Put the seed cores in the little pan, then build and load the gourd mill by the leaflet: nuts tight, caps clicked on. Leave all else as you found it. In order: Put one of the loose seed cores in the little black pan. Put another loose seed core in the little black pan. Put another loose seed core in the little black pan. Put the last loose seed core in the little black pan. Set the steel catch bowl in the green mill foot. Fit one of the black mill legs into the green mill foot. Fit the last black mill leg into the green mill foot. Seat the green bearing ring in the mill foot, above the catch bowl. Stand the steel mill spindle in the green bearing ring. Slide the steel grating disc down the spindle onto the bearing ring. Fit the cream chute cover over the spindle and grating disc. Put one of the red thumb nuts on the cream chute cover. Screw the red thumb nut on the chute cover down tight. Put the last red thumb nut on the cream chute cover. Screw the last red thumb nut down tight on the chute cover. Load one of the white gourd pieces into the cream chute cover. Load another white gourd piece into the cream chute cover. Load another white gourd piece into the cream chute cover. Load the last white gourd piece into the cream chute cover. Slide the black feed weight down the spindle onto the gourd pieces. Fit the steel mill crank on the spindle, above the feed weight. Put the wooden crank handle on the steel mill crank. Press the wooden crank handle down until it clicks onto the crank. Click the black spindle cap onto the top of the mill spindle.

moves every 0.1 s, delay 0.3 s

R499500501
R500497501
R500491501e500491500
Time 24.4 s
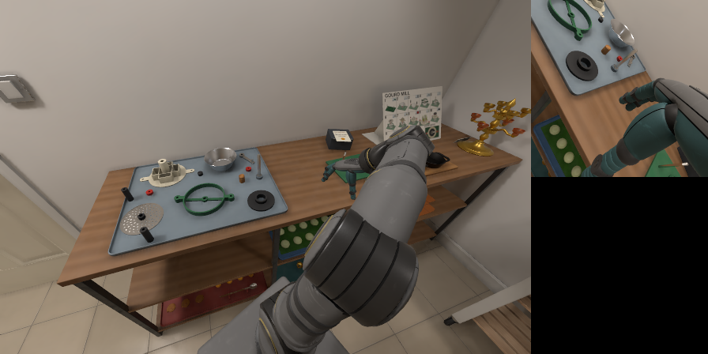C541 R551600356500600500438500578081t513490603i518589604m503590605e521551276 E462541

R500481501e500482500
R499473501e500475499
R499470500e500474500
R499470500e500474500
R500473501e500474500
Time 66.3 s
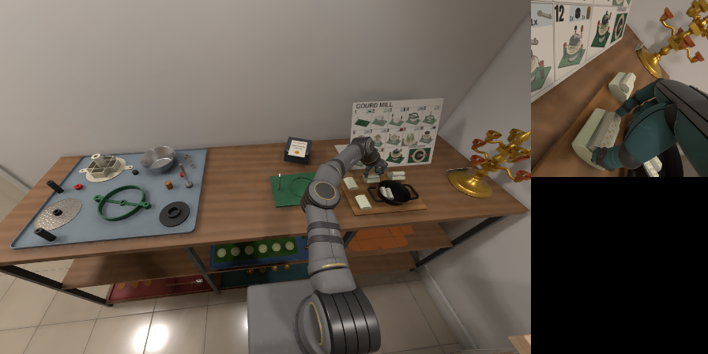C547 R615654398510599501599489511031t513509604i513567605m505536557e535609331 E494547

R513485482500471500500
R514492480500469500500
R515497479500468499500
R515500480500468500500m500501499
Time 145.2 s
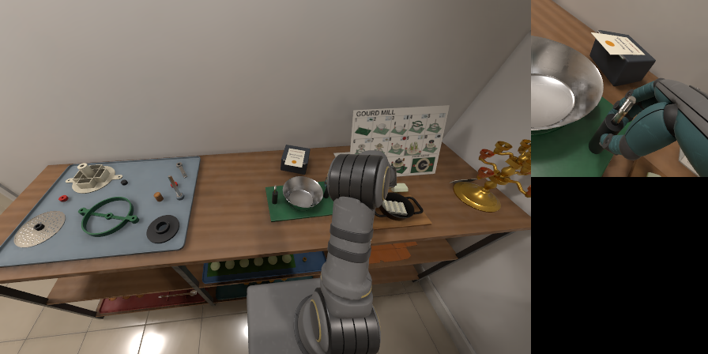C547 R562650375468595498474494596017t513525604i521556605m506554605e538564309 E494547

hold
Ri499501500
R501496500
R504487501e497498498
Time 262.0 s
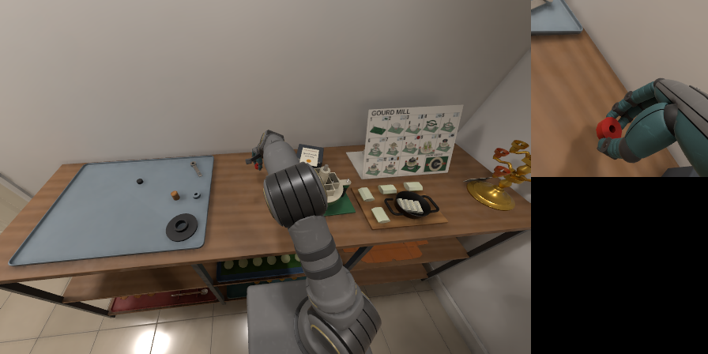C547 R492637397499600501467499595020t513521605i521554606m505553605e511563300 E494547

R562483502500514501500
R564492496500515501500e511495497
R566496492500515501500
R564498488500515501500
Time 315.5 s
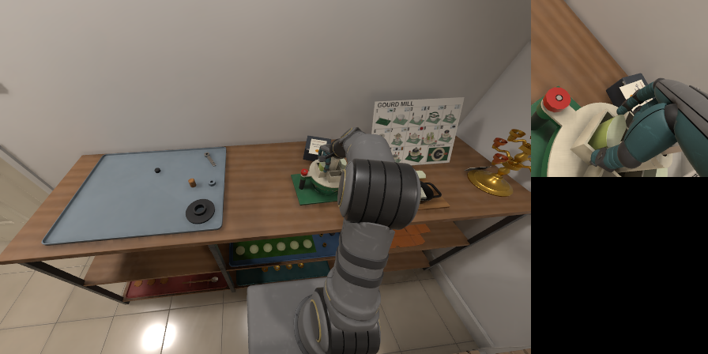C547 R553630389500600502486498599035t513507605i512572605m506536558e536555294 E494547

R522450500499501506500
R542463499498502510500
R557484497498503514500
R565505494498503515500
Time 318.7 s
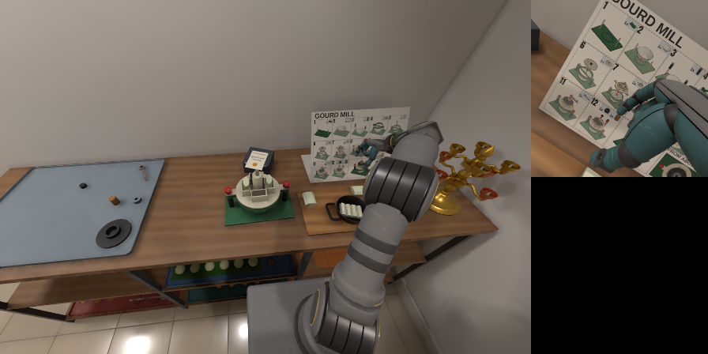C547 R584621385473596499491499600035t513506605i512572605m506536562e551562302 E494547

hold
hold
R508512499500500502500
R518525498500501504500
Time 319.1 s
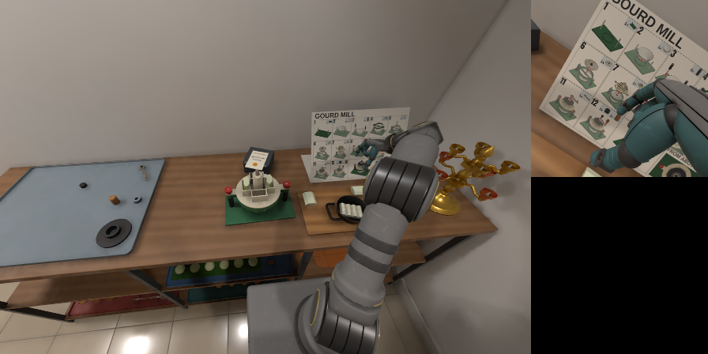C547 R585621385473596499491499600035t513506605i512572605m506536562e551562302 E494547

R529540497499501507500
R534548497499502508500
R537553496499502509500
R537554495499502508500
R534549495500501508500
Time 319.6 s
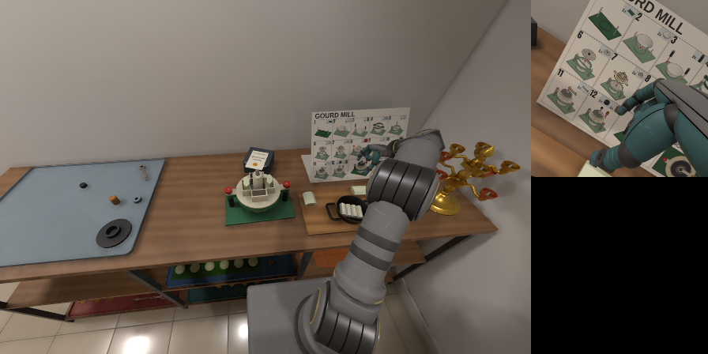C547 R590627384469595499492499600035t513506605i512572605m506536562e556566305 E494547

R528541497500501506500
R518526498500501504500
hold
hold
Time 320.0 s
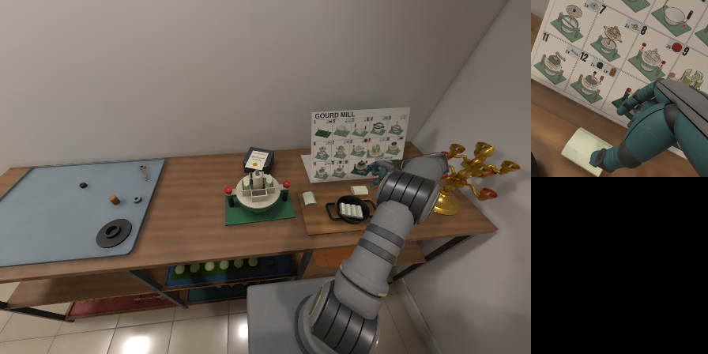C547 R602646383460591498494500600035t513506605i512572605m506536562e568579310 E494547

hold
R496507500
R493514499
R490519499
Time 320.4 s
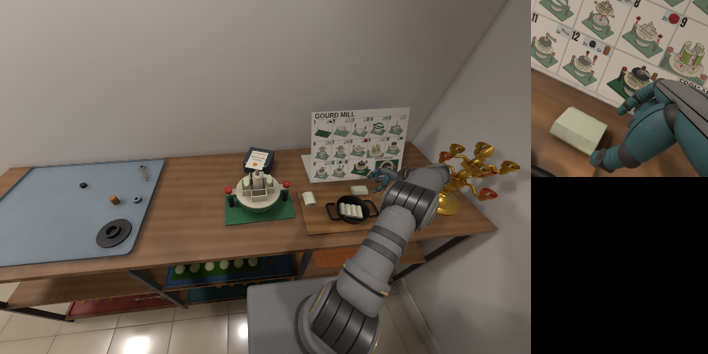C547 R606652382456590498495499600035t513506605i512572605m506536562e573586311 E494547

R490518500t500502500i500497500
R493513500t500504500i500495500
R496508500t500504500i500495500
Rt500504500i500495500
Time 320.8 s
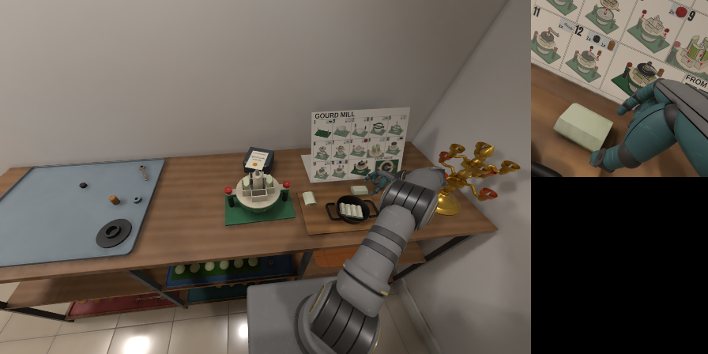C547 R604656382456590498495499600035t513506605i512572605m506536562e572586311 E494547

R499501500t500504500i500495500
Rt500504500i500498500
Rt500502500i501498500
Rt500505499i501494499m500500498
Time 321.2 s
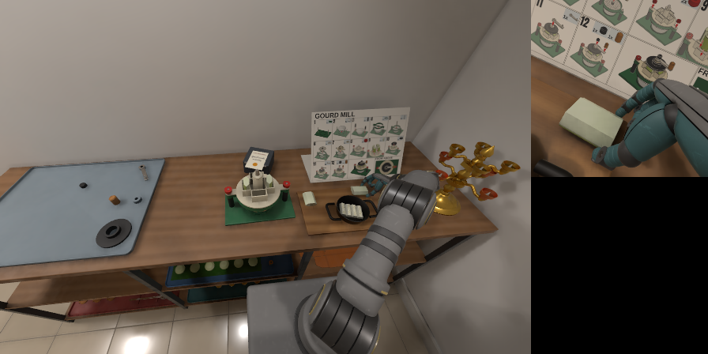C547 R603660382456590498495499600029t513510605i512567605m506536562e572586312 E494547

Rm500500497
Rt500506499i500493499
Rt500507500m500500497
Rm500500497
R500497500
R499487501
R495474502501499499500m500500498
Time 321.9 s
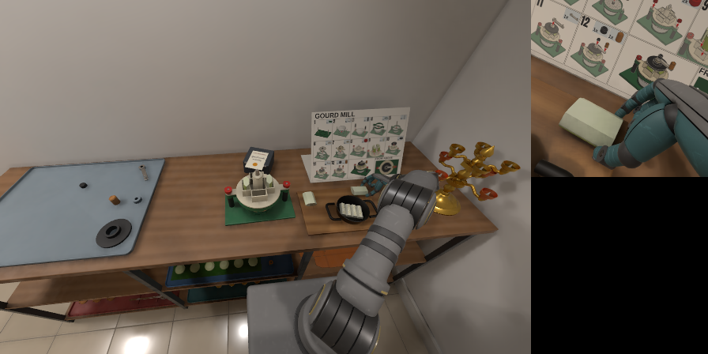C547 R602660382456590498495499600027t513511604i513565605m506537559e572586312 E494547

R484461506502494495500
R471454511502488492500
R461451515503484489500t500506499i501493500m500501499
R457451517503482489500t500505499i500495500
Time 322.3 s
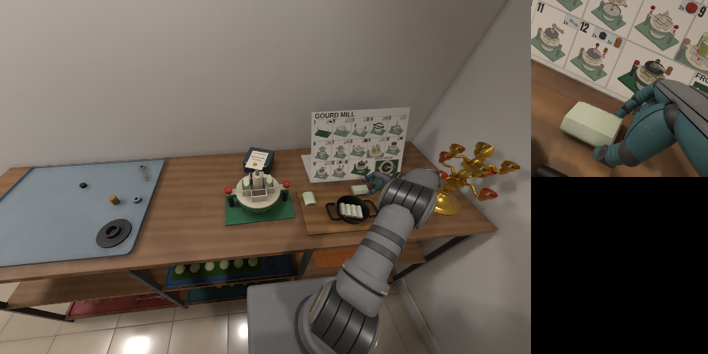C547 R602656382457590499495499600027t513511605i512565605m506537556e571584311 E494547

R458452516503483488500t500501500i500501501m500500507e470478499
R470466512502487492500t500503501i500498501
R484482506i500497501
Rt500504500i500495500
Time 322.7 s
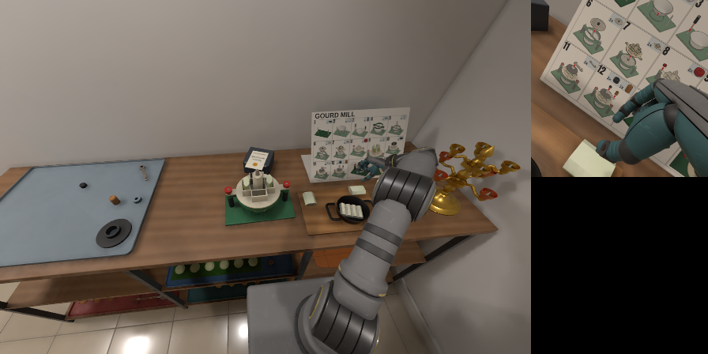C547 R591640386468594496479497598016t513518604i513557605m506537555e563575310 E494547

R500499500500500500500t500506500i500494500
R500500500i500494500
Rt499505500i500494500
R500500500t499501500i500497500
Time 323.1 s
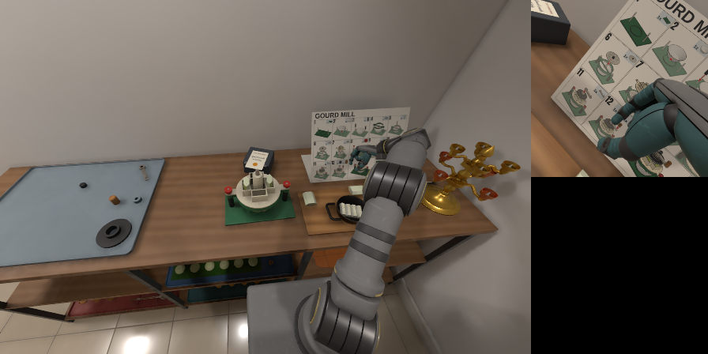C547 R584631389475597494467497594012t513521605i513554606m506537562e557571310 E494547

R500499500t500494500i500509500
R500498500t500488500i499516500
Rt500483500i499520500
Rt500485500i500517500
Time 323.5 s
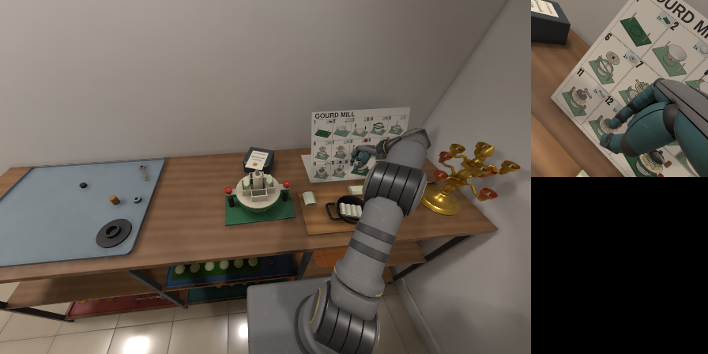C547 R584632389475597494468497595003t513526605i513548606m506537562e557571310 E494547

R501499500i500510499
hold
hold
hold
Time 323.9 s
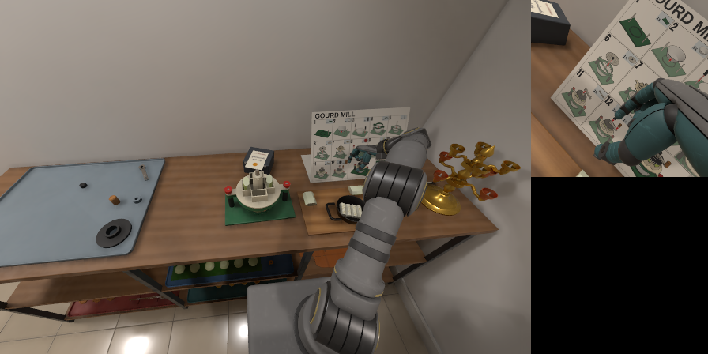C547 R584631389475597494468497595028t512511605i512568606m506537562e557571310 E494547

hold
R507508498499502502500
R516516495499505504500
R526527492498509507500
R532532490497511508500
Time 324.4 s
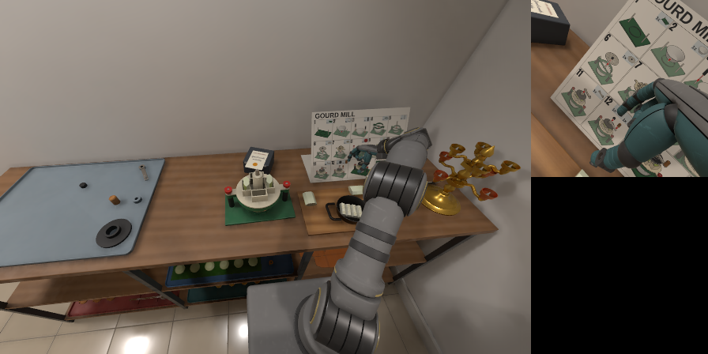C547 R584631389475597494468497595035t513506605i513572605m506537562e557571310 E494547

R535536489497512509500
R536537489497512509500
R532533490498510509500
R526527492498508507500
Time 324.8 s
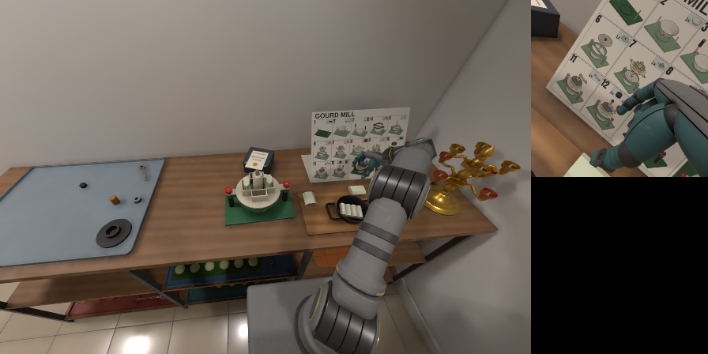C547 R591638387468595494476498597035t513506605i513572605m506537562e562575311 E494547

R516517495499505504500
hold
hold
hold
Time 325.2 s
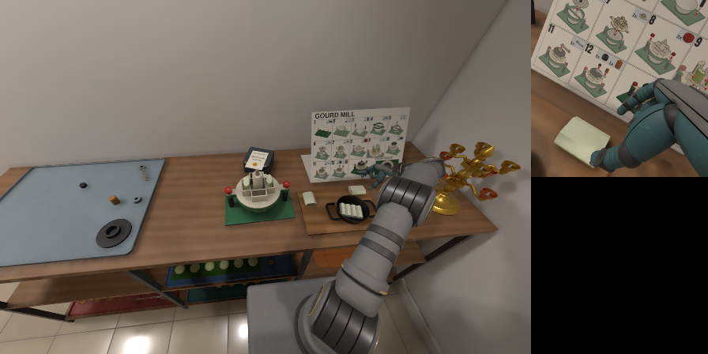C547 R602650383458590496488499599035t513506605i513572605m506537562e571585312 E494547

R496507499500501500500
R492514499
R490519499
R491518499t500502499i500497500
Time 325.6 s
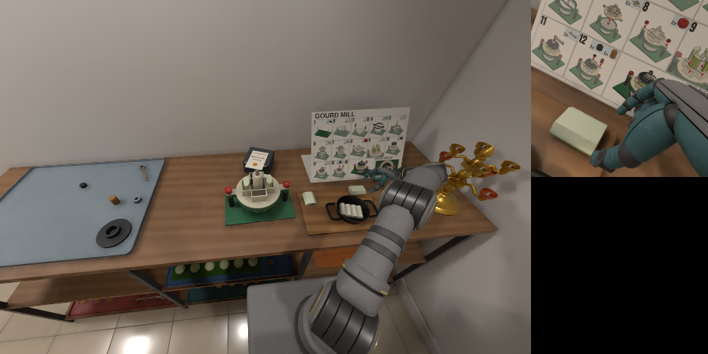C547 R604652383456590497491499600035t513506605i513572605m506537562e572586312 E494547

R493513499t500504499i500494500
R495508500t500504500
Rt500505500i500495500
Rt500505500i500495500
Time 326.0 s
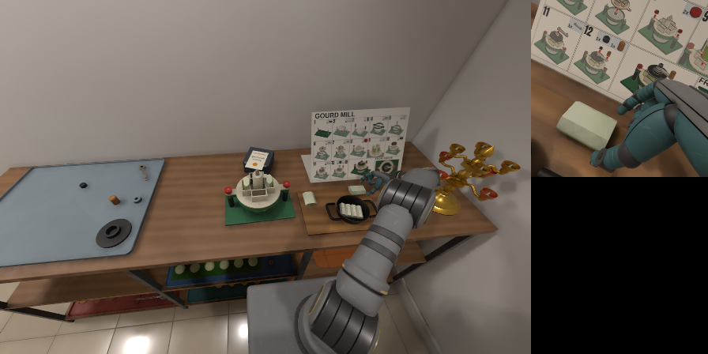C547 R601658382456590497491499600035t513507605i513572605m506537562e571586312 E494547

R500500500t500499500i500499500
Rt500503500i500496500
Rt500506500i501494500m500500497
Rt500507500
Rt500507499i501493499
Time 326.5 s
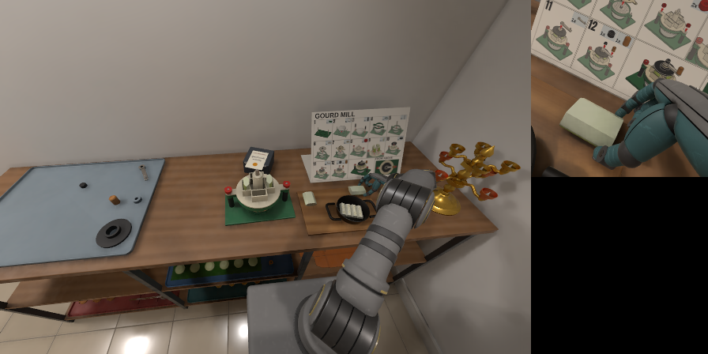C547 R600660382456590497491499600028t513510604i512566605m506537562e571586312 E494547

Rm500500497
hold
R499498500m500500497
R499487500
R496475502500498499500
R485462506501493495500
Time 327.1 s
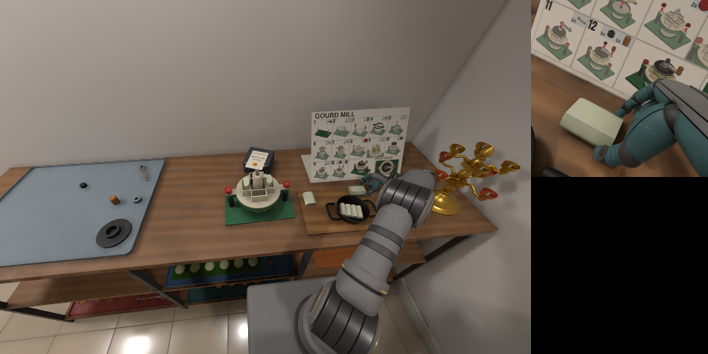C547 R600660382456590497491499600027t513512604i513565605m506537558e571586312 E494547

R472455511503488492500
R462450515504485490500
R459450516504483489500
R458450516504483488500
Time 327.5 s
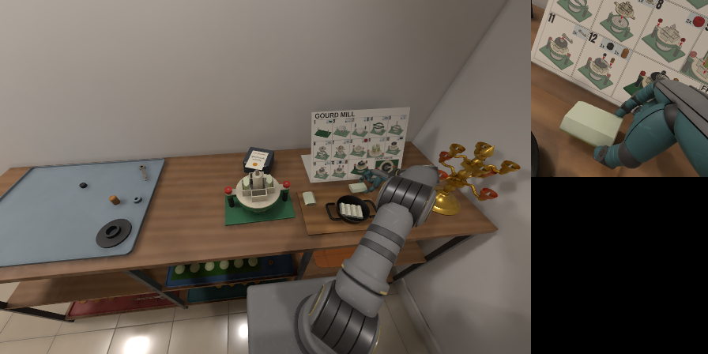C547 R599653383458591496489499599027t512511604i513565605m506537556e569583312 E494547

R457451516504482488500e471481498
R456452516504482488500
R454454516504481488500
R450459515506480487500
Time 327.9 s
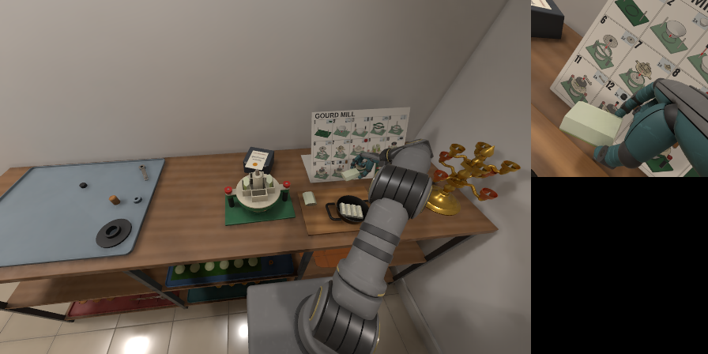C547 R586636388471596494470497595027t512511604i513565605m506537556e560573310 E494547

R446466513507478486500
R440478510509476486500
R436489507511474486500t501507500m500500499
R434496502513473487500
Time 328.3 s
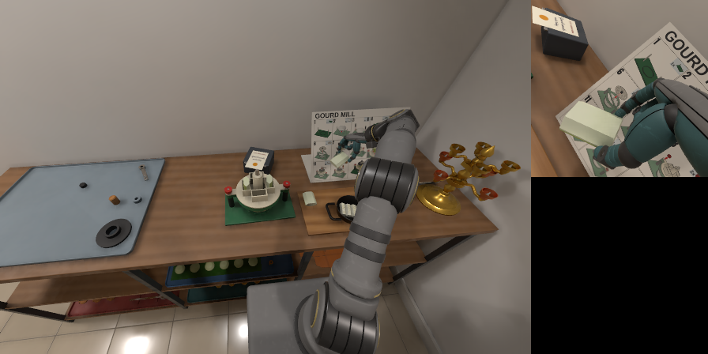C547 R570620393487599495449498586027t513511604i513565605m506537556e551568309 E494547

R434499499515472488500
R434499495516473489500
R435500492517473490500
R435500489517473492500
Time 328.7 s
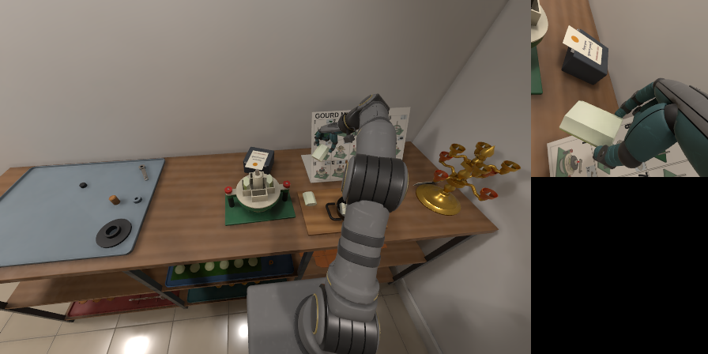C547 R550615396504600506426499567027t513511604i513565605m506537555e542562305 E494547

R437501486517473493500
R438501483517474495500
R439501481517474496500
R440503478517475498500
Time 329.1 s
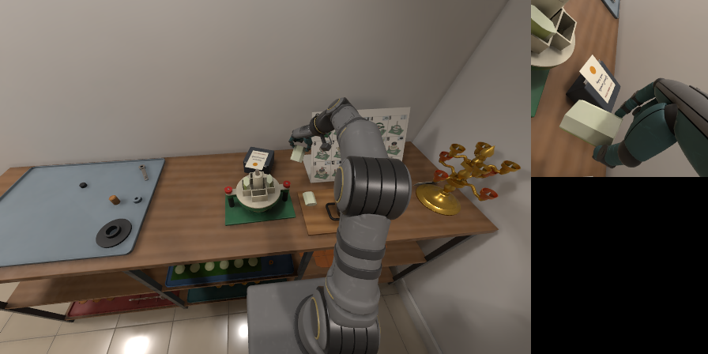C547 R527615395511595529408499539027t513512605i513565605m506537555e536557298 E494547

R443505475517476499500
R451508475515479500500
R460509477512483500500
R476507485507489500500
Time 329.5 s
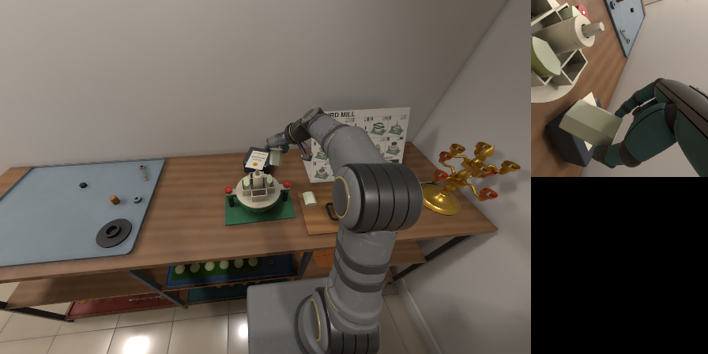C547 R505615389504586550400500508027t513512605i513565605m506537555e534553291 E494547

hold
hold
hold
hold
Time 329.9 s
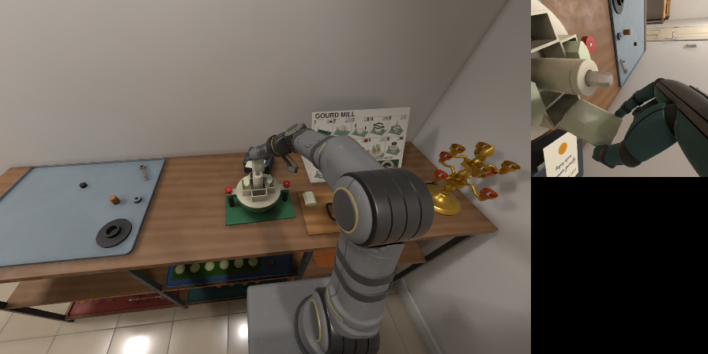C547 R490618382492577563401501487027t513512605i513565605m506537555e533552286 E494547

hold
hold
R501500501
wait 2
R500500500502501500500
R500502500503501500500
R500506500503501500500
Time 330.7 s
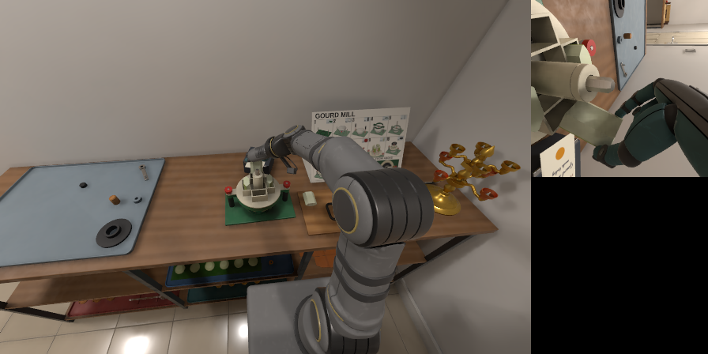C547 R489618382491577563401500486027t513512605i513565605m506537555e533552286 E494547

R501510500
R501513500
R501513500
hold
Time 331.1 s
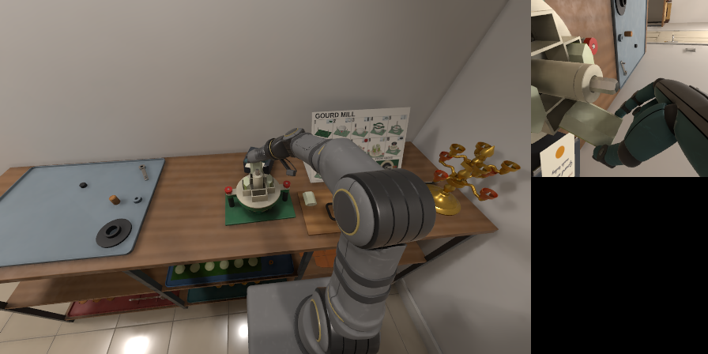C547 R489619382492575565401501486027t513512605i513565605m506537555e533551286 E494547

R501504500
hold
hold
hold
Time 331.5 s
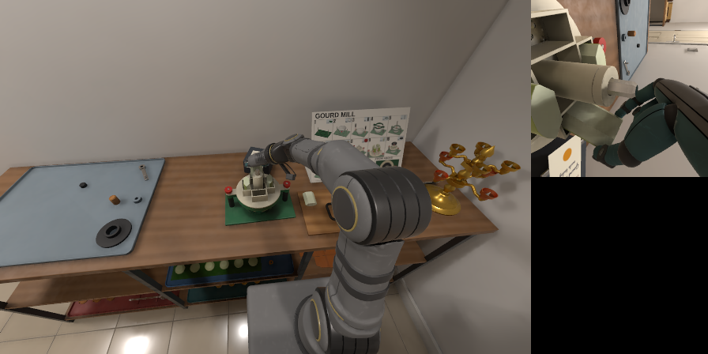C547 R489623381492575566401501487027t513512605i513565605m506537555e533552287 E494547

R501500496497500500500
R501501492494499500500
R501502491489499499500
R501503493485499499500
R501504497481500498500
